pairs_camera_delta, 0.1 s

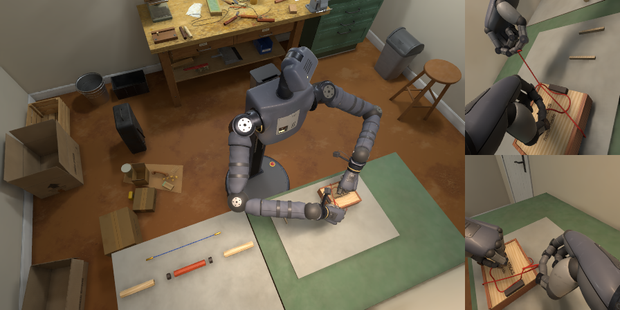R 488 246 1200, 32 -10 94, 86 44 -25, 0, tips 17 42 107, 19 51 108, 6 45 63, -10 43 56, -22 42 51. L 547 176 1302, 0 50 87, 35 -81 47, 0, tips 18 -40 107, 19 -51 108, 7 -45 63, -10 -41 57, -22 -42 51. Base. Camera 2170, 0 -50 -87

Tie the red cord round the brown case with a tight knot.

R: position x=+24 y=-1 z=-4 grip=+1 thumb thumb_x=+4 thumb_y=+21 thumb_z=-16 index index_x=+4 index_y=-18 index_z=-14 middle middle_x=+0 middle_y=+0 middle_z=+1 ring ring_x=+0 ring_y=+0 ring_z=+0 little little_x=+0 little_y=+0 little_z=+0 | L: position x=+10 y=-16 z=-8 rotation rx=+0.0 ry=-4.5 rz=-7.8 thumb thumb_x=+3 thumb_y=-20 thumb_z=-15 index index_x=+4 index_y=+18 index_z=-15 middle middle_x=+0 middle_y=+0 middle_z=+0 ring ring_x=-1 ring_y=-1 ring_z=-1 little little_x=+0 little_y=+0 little_z=+0 | base forward=+0 left=+0 turn_left=+0.0
